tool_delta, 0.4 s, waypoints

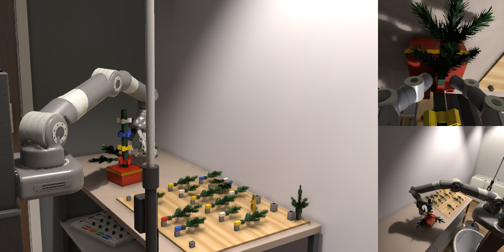R -250 550 1968, -20 92 -34, 71 -10 -70, 26, tips 0 -26 176, 30 119 162, 0 24 178, -30 122 159. Base. Camera 1436, 0 21 98, 100 -1 0

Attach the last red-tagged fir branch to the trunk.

R493528463501499502501t500500500i500506495m500501500r500503498 B500500500
